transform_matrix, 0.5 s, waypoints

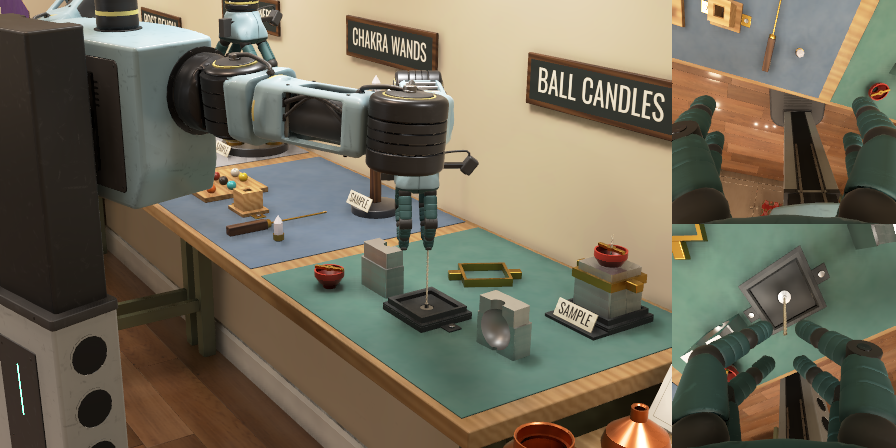R 331 -330 128, 0 0 -100, -71 -70 0, 18, tips 18 -17 131, 19 17 131, -19 16 131, -19 -16 131. L 385 109 295, 0 0 -100, 0 -100 0, 112, tips 19 66 131, 19 -66 131, -19 -66 131, -19 66 131. Camera -776 -1222 643, 68 65 -33, 69 -73 -1
right matrix: 0.704 -0.710 -0.003 0.331 -0.710 -0.704 -0.001 -0.330 -0.002 0.003 -1.000 0.128; gripper: 0.018; thumb: 0.018 -0.017 0.131; index: 0.019 0.017 0.131; middle: -0.019 0.016 0.131; ring: -0.019 -0.016 0.131
left matrix: 1.000 0.000 -0.002 0.385 0.000 -1.000 0.002 0.109 -0.002 -0.002 -1.000 0.295; gripper: 0.112; thumb: 0.019 0.066 0.131; index: 0.019 -0.066 0.131; middle: -0.019 -0.066 0.131; ring: -0.019 0.066 0.131

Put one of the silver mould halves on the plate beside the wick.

right matrix: 0.773 -0.634 -0.003 0.336 -0.634 -0.773 0.001 -0.308 -0.003 0.001 -1.000 0.159; gripper: 0.088; thumb: 0.018 -0.052 0.131; index: 0.019 0.052 0.131; middle: -0.019 0.052 0.131; ring: -0.019 -0.052 0.131
left matrix: 1.000 0.000 -0.001 0.385 0.000 -1.000 0.001 0.109 -0.001 -0.001 -1.000 0.295
